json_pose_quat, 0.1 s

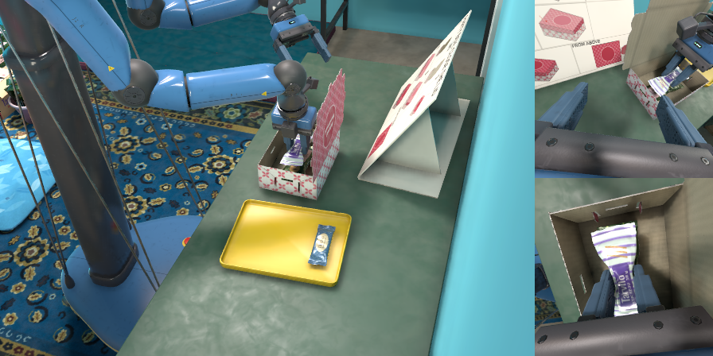R 498 23 69, 2 21 -98, 99 -10 0, 29. L 482 232 175, 62 -59 -53, -69 -72 0, 94. Base. Camera 764 -1058 956, -23 71 -66, 96 26 -5
{"right": {"position": [0.498, 0.023, 0.069], "rotation": [0.071, -0.738, -0.666, -0.077], "gripper": 0.029}, "left": {"position": [0.482, 0.232, 0.175], "rotation": [0.181, 0.811, -0.324, 0.452], "gripper": 0.094}, "base": [0.000, 0.000, 0.000]}

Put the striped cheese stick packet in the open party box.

{"right": {"position": [0.497, 0.023, 0.045], "rotation": [0.070, -0.738, -0.666, -0.078], "gripper": 0.028}}
